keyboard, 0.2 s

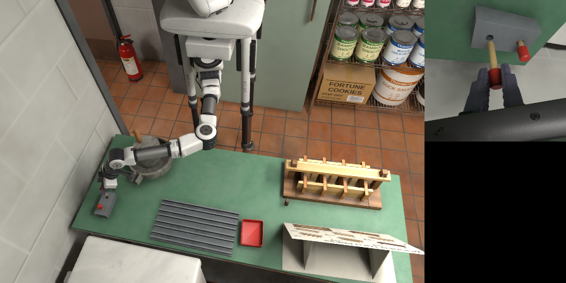R -549 1209 615, -51 85 -16, 29 -1 -96, 17. Base. Camera 1321, -5 82 57, 100 6 0

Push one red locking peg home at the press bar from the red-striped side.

> d36 r27 x17
